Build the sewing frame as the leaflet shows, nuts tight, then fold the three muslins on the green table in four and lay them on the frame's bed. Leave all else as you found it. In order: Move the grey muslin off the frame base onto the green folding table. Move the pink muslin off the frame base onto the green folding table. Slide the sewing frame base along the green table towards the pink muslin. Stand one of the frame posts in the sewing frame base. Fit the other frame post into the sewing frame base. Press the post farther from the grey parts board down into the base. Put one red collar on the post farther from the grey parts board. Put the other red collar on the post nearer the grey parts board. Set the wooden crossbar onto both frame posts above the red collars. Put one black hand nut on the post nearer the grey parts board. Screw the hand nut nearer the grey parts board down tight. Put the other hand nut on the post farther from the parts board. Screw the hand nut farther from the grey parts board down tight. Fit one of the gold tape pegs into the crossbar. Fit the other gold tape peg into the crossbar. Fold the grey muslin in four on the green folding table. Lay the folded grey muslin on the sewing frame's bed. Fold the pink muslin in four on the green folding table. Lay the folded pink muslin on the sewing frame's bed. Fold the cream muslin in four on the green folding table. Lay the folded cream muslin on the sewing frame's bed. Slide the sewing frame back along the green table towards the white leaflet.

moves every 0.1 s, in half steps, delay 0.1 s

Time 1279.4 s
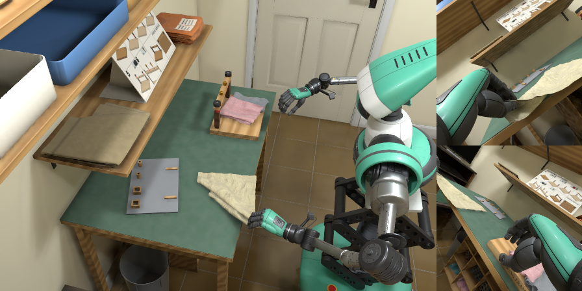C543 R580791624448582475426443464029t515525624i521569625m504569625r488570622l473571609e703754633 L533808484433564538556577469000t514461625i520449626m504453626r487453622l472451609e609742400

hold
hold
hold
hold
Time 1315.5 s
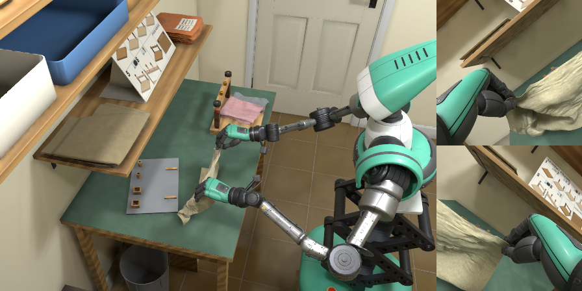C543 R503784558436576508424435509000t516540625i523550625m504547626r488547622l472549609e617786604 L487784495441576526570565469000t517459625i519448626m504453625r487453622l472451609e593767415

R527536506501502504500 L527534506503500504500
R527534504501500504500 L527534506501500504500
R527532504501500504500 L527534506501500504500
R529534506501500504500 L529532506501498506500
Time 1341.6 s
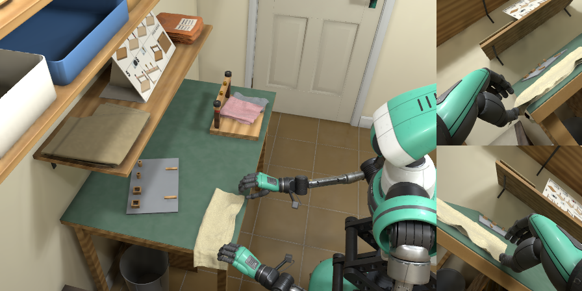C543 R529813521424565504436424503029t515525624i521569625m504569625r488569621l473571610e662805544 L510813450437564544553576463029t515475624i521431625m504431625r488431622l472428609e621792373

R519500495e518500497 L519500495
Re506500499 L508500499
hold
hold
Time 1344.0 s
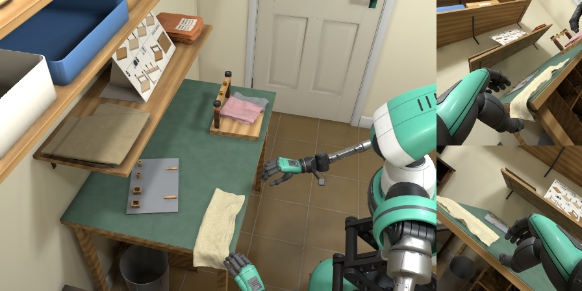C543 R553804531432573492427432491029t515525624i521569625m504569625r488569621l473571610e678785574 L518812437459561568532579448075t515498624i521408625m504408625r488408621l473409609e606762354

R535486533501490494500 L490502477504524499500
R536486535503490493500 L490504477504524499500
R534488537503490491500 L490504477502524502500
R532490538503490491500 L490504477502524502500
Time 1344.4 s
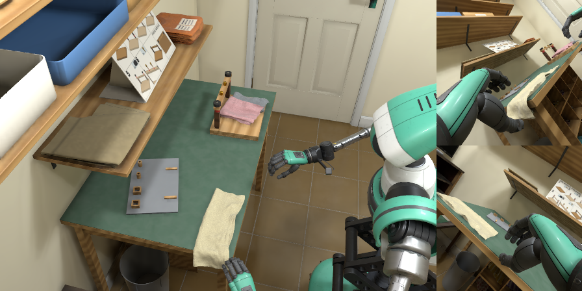C543 R560802538437577488425436485029t515525624i521569625m504569625r488569621l473571610e684770583 L516812433471558576521581445075t515498624i521408625m504408625r488408621l473409609e601763357

R532490538501490492500 L489506479502524500500
R530490538501490492500 L489508479502522500500
R526490536503490491500 L489506481502520502500
R521494529503492493500 L492504485502516502500
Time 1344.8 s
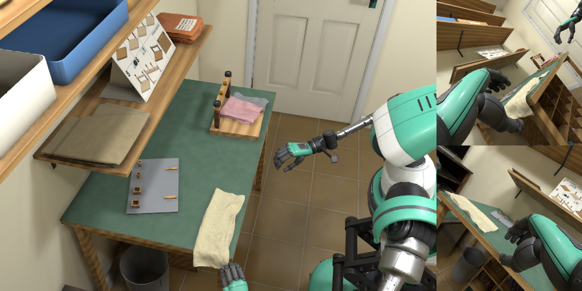C543 R567800545443580484422441479029t515525624i521569625m504569625r488569621l473571610e689755588 L515814429484557581511582444075t515498624i521408625m504408625r488408621l473409609e594767363

R513496520 L493502491502512500500
R506498513 L497502494
R503498506500500500500 L500500498500502500500
hold
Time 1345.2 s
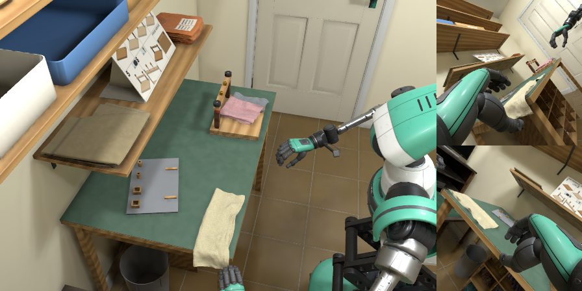C543 R569799549445582483422442476029t515525624i521569625m504569625r488569621l473571610e691748589 L514814427490556582507583445075t515498624i521408625m504408625r488408621l473409609e590769368

hold
hold
L500500500 B505500500
B514500499
B524500498
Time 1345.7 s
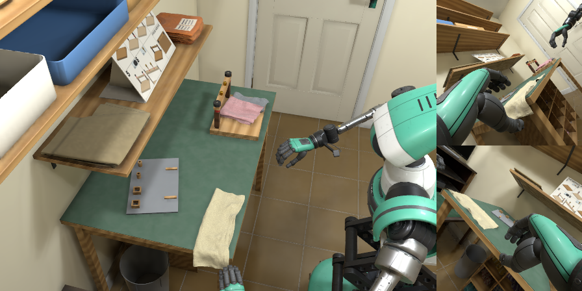C543 R569799549445582483422442476029t515525624i521569625m504569625r488569621l473571610e690748589 L513814427489556582506583445075t515498624i521408625m504408625r488408621l473409609e589769368

B531500498
B536500498
B538500498
B536500497
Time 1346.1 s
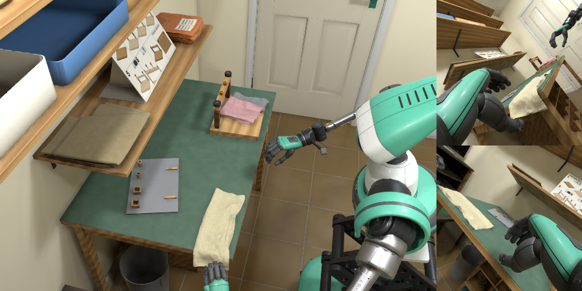C543 R556799553445582484422442477029t515525624i521569625m504569625r488569621l473571610e680748592 L500814432490556582507583445075t515498624i521408625m504408625r488408621l473409609e577769371

B532500498
B525500498
B517500499
hold
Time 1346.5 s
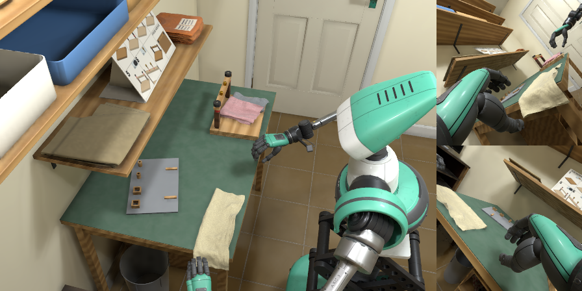C543 R544799557445582484421443477029t515525624i521569625m504569625r488569621l473571610e667748595 L487815436491556582506583444075t515498624i521408625m504408625r488408621l473409609e564769375

hold
hold
hold
hold
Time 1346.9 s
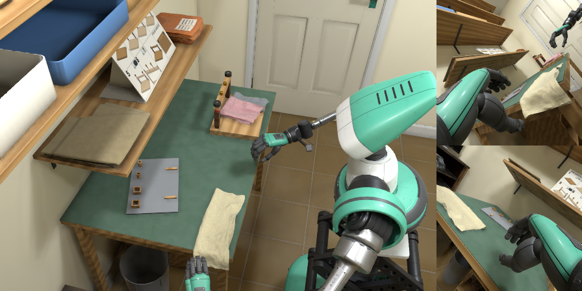C543 R544799557445582484422442477029t515525624i521569625m504569625r488569621l473571610e666748595 L487814436490556582506583445075t515498624i521408625m504408625r488408621l473409609e562769376

hold
hold
hold
hold
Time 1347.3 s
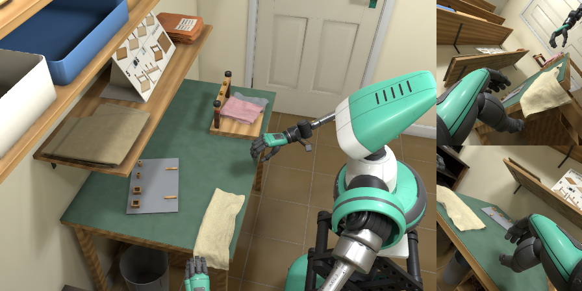C543 R544799557445582484421442477029t515525624i521569625m504569625r488569621l473571610e666748595 L487814436491556582506583444075t515498624i521408625m504408625r488408621l473409609e562769376

hold
hold
L503506504502500500500t500504500i500496500m500496500r500496500l499494498
L507512507504502501500
L510520512508504501500
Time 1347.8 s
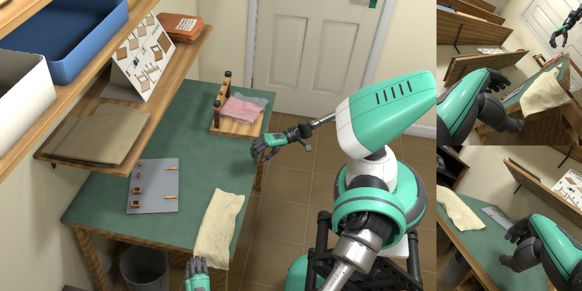C543 R544799557445582484421442477029t515525624i521569625m504569625r488569621l473571610e666748595 L487815436491555583506583445079t515500624i521406625m504406625r488406621l472407608e562770376

L511526516510504500500l500497499
L514530520512506500500
L514528522512506500500
L510524525512506500500
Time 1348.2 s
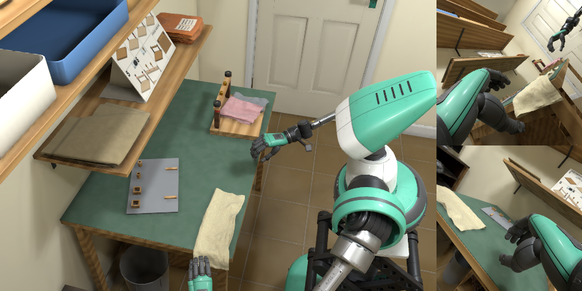C543 R544799557445582484421442477029t515525624i521569625m504569625r488569621l473571610e666748595 L490820440493549587504587452083t515502624i521404625m504404625r488404621l472403606e561775381

L508522525511506502500
L509520527511506502500
L507518529510504500500
L506514534508504499500
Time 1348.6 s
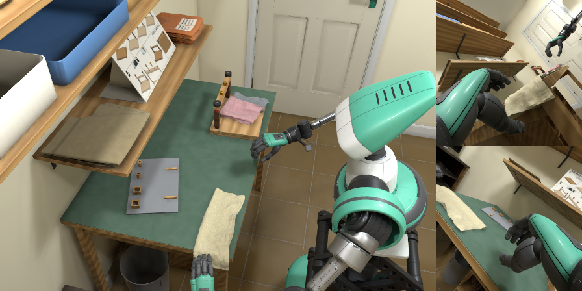C543 R544799557445582484421442477029t515525624i521569625m504569625r488569621l473571610e666748595 L492824446496541591501591459083t515502624i521404625m504404625r488404621l472403606e558780390

L504512534506504499500
L502510536504504501500
L500508536504504501500
L500504538
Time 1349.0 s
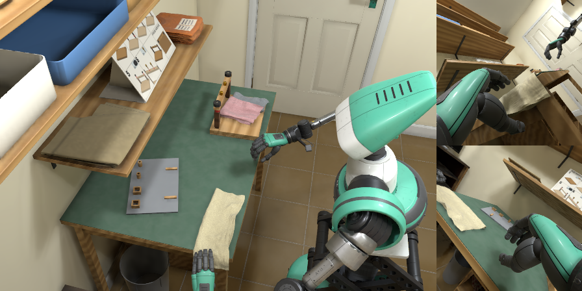C543 R544799557445582484421442477029t515525624i521569625m504569625r488569621l473571610e666748595 L493827453499537593500593463083t515502624i521404625m504404625r488404621l472403606e555782398

L502502536502502500500
L504500534
L501500532
L503498528
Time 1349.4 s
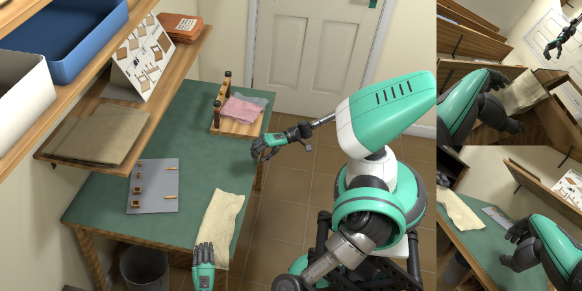C543 R544799557445582484421442477029t515525624i521569625m504569625r488569621l473571610e666748595 L493827460500536593500593464083t515502624i521404625m504404625r488404621l472403606e554783402

L501498520
hold
hold
L500500500
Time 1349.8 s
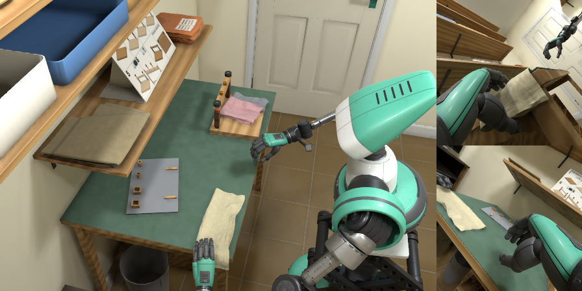C543 R544799557445582484421442477029t515525624i521569625m504569625r488569621l473571610e666748595 L493827464500536593500593464083t515502624i521404625m504404625r488404621l472403606e555784402

hold
L500498500t500497500i500503500m500503500r500504500l500501500
L500492498t500491500i500508500m500508500r500510500l500506502
L501486494t500488500i500512500m500512500r500513500l500508503
L501482492t500488500i500512500m500512500r500512500l500510502
L500482490500502500500t500498500i500501500m500501500r500504500
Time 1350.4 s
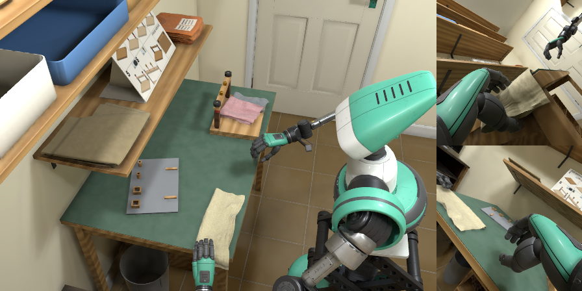C543 R544799557445582484421442477029t515525624i521569625m504569625r488569621l473571610e666748595 L493826463500536593500593464068t515495624i521412625m504412625r488413621l472408608e555784400

L500484490t500491500i500504500m500502500r500504500l500507500
L500488488500502500500t500497500i500504500m500504500
L500490488498504500500t500496500i500505500m500505500
L500490486496504501500t500496500m500502500r500504500l500504500
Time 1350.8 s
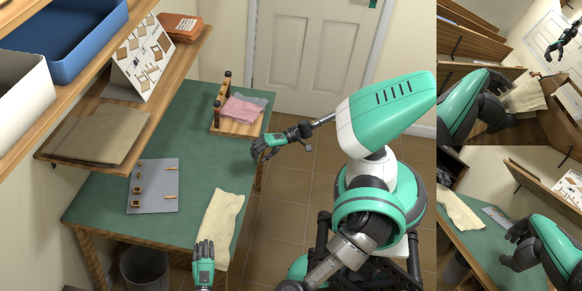C543 R544799557445582484421442477029t515525624i521569625m504569625r488569621l473571610e666748595 L493823461501536593499593464053t515486624i521419626m504417626r488419621l472417609e556783397

L498490486496504501500t501487498i500506499m500503499r500504500l500505500
L500490488496504499500t501485498i500507499m500503499r500504500
L501490492496506499500t500503500i500499500m500501500r500498500l500497500
L501492494494506501500
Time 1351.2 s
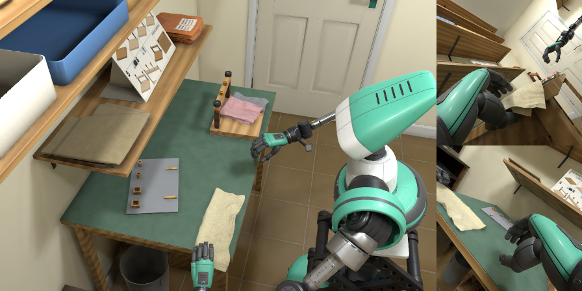C543 R544799557445582484421442477029t515525624i521569625m504569625r488569621l473571610e666748595 L493821459504539592498592461038t516477623i521425625m504422625r488424621l472422609e555781395

L501488496494506501500
L501484496496504501500m500499500
L501482496496506501500
L500484498496506501500t500501500
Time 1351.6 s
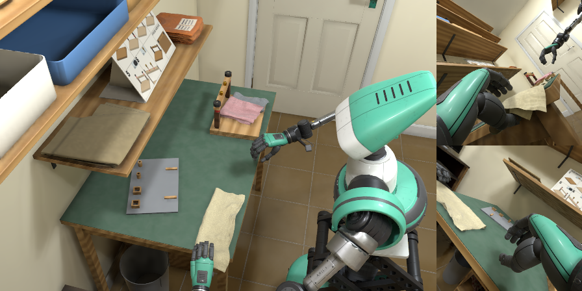C543 R544799557445582484421442477029t515525624i521569625m504569625r488569621l473571610e666748595 L493819457507542590496591458048t515485624i521421625m504421625r488421621l472418609e555779393

L500484500496506501500
L502486502494506499500
L502486502494506501500
L501486504496506501500
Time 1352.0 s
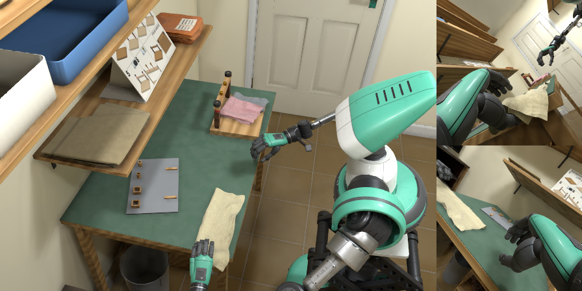C543 R544799557445582484421442477029t515525624i521569625m504569625r488569621l473571610e666748595 L494816457511545589494589455050t515486624i521421625m504421625r488421621l472418609e554777391

L501488504496506501500
L501492504496506501500
hold
hold
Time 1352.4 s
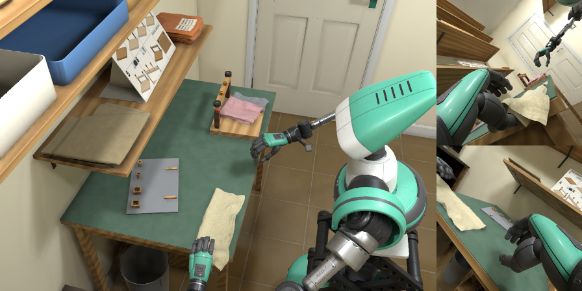C543 R544799557445582484421442477029t515525624i521569625m504569625r488569621l473571610e666748595 L494814458515548586492588453050t515486624i521421625m504421625r488421621l472418609e553775391

hold
L500498500
L500500500t500495500i500505500m500505500r500505500l501506500
L500502498
L500504498t500495500i500505500m500505500l500506500
L500504498t500496500i500505500m500505500r500504500l500506500
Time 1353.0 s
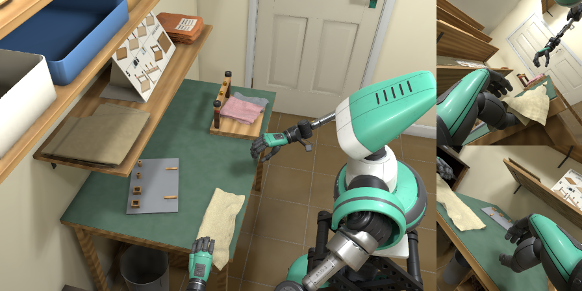C543 R544799557445582484421442477029t515525624i521569625m504569625r488569621l473571610e666748595 L494814458515548586491588453043t515483624i521424625m504424625r488424621l473423609e553775391

L500504498t500496500i500505500m500505500r500504500l500506500
L500504498i500505500m500505500r500504500l500506500
L502504498t500496500i500505500m500505500r500504500l500505500
L501504496t500496500i500505500m500505500r500504500l500505500
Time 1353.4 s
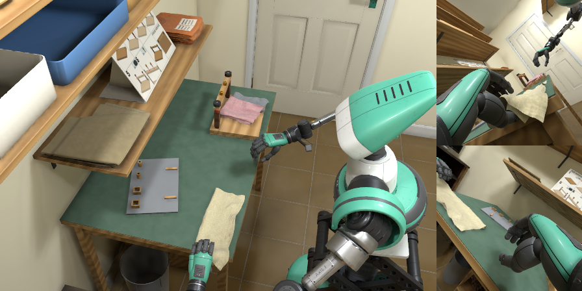C543 R544799557445582484421442477029t515525624i521569625m504569625r488569621l473571610e666748595 L494815457515548586491588453033t515478624i521430625m504430625r488429621l473429609e552775392

L499504496t500496500i500505500m500505500r500504500l500505500
L500504498t500496500i500505500m500505500r500504500l500505500
L500504498t500496500i500505500m500505500r500504500l500505500
L500504498t500495500i500505500m500505500r500504500l500505500
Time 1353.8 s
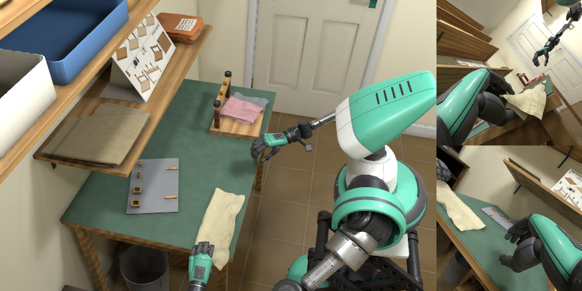C543 R544799557445582484421442477029t515525624i521569625m504569625r488569621l473571610e666748595 L494816457515548586491588453023t515474624i521436625m504436625r488434621l472436609e552776393

L500504498t500495500i500505500m500505500r500504500l500505500
L500504498t500495500i500506500m500505500r500504500l500505500
L500504498t499495500i500506500m500505500r500504500l500505500
L500504498t499495500i500506500m500505500r500504500l500505500
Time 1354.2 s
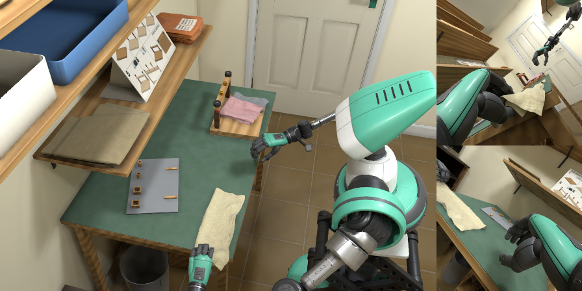C543 R544799557445582484421442477029t515525624i521569625m504569625r488569621l473571610e666748595 L494817456515548586491588453011t516468624i521442626m504442625r488439621l472442609e552776393

L502504498t500495500i500506500m500505500r500504500l500505500
Lt500495500i500506499m500505500r500504500l501505500
L500502498t500495500i500506499m500506500r500504500l501505500
Lt500494500m500506500r500504500
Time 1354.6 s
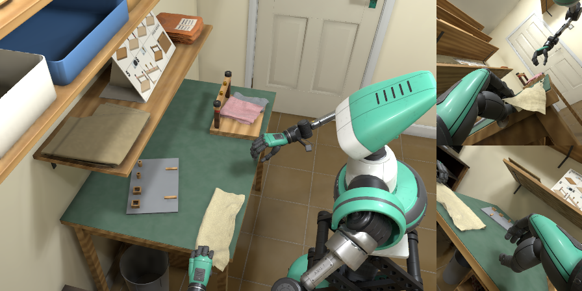C543 R544799557445582484421442477029t515525624i521569625m504569625r488569621l473571610e666748595 L494817456515548586491588453000t515463625i521449626m504448626r488443621l472448609e552776394

L500500500t500492500m500505499r500504500
Lt501491498i499504499r500507500
Lt502482494i499508497m501506497
Lt503475490i498513495m501508496
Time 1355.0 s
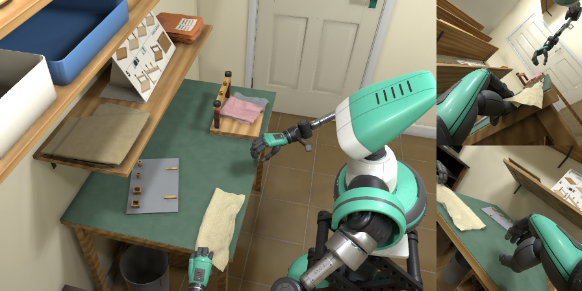C543 R544799557445582484421442477029t515525624i521569625m504569625r488569621l473571610e666748595 L494818456515548586491588453000t514463626i521450625m503451627r488449622l473451609e552776394

Lt503474489i498514494
Lm501508496
hold
hold
